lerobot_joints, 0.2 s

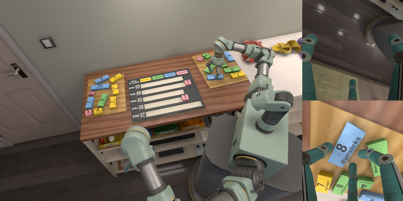R joints 114 97 -99 112 -136 133 -148, 299 -538 53, 0 0 -100, 43 -90 0, 48, tips 0 -53 147, 18 11 146, -18 11 146. L joints 139 51 -106 91 -117 145 -107, 424 334 289, 0 0 -100, 0 -100 0, 142, tips 0 82 147, 71 -41 147, -71 -41 147. Torso joints 262. Base. Camera 236 520 1041, 32 -53 -79, -91 -40 -10
{"right_j1.pos": 113.9, "right_j2.pos": 96.5, "right_j3.pos": -98.9, "right_j4.pos": 112.2, "right_j5.pos": -135.6, "right_j6.pos": 132.5, "right_j7.pos": -147.9, "right_grip.pos": 33, "right_thumb_x.pos": 0.0, "right_thumb_y.pos": -52.8, "right_thumb_z.pos": 146.5, "right_index_x.pos": 18.2, "right_index_y.pos": 10.9, "right_index_z.pos": 146.3, "right_middle_x.pos": -18.4, "right_middle_y.pos": 10.9, "right_middle_z.pos": 146.3, "left_j1.pos": 138.5, "left_j2.pos": 51.1, "left_j3.pos": -106.3, "left_j4.pos": 90.8, "left_j5.pos": -117.2, "left_j6.pos": 145.2, "left_j7.pos": -106.7, "left_grip.pos": 100, "left_thumb_x.pos": 0.0, "left_thumb_y.pos": 82.0, "left_thumb_z.pos": 146.6, "left_index_x.pos": 71.1, "left_index_y.pos": -41.0, "left_index_z.pos": 146.5, "left_middle_x.pos": -71.1, "left_middle_y.pos": -41.0, "left_middle_z.pos": 146.5, "t1.pos": 262.4, "forward.pos": 0.0, "left.pos": 0.0, "turn_left.pos": 0.0}

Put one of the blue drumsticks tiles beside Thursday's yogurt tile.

{"right_j1.pos": 113.7, "right_j2.pos": 96.7, "right_j3.pos": -99.6, "right_j4.pos": 112.6, "right_j5.pos": -134.9, "right_j6.pos": 131.2, "right_j7.pos": -146.8, "right_grip.pos": 34, "right_thumb_x.pos": 0.0, "right_thumb_y.pos": -53.2, "right_thumb_z.pos": 146.4, "right_index_x.pos": 18.5, "right_index_y.pos": 11.4, "right_index_z.pos": 146.6, "right_middle_x.pos": -19.2, "right_middle_y.pos": 11.2, "right_middle_z.pos": 146.3, "left_j1.pos": 138.5, "left_j2.pos": 51.1, "left_j3.pos": -106.3, "left_j4.pos": 90.8, "left_j5.pos": -117.2, "left_j6.pos": 145.2, "left_j7.pos": -106.7, "left_grip.pos": 100, "left_thumb_x.pos": 0.0, "left_thumb_y.pos": 82.0, "left_thumb_z.pos": 146.6, "left_index_x.pos": 71.1, "left_index_y.pos": -41.0, "left_index_z.pos": 146.5, "left_middle_x.pos": -71.1, "left_middle_y.pos": -41.0, "left_middle_z.pos": 146.5, "t1.pos": 262.4, "forward.pos": 0.0, "left.pos": 0.1, "turn_left.pos": 0.0}
